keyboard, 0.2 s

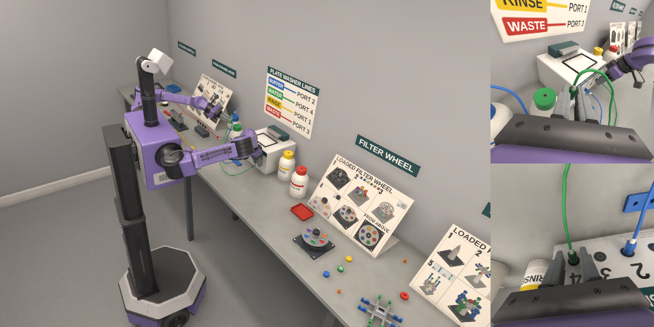R 127 1035 1547, 31 92 22, -58 0 82, 30. L -49 881 1766, 89 37 -27, -29 0 -96, 14. Base. Camera 1108, 3 56 83, 100 -5 0

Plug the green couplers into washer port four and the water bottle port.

R> x1 L> w1 x14
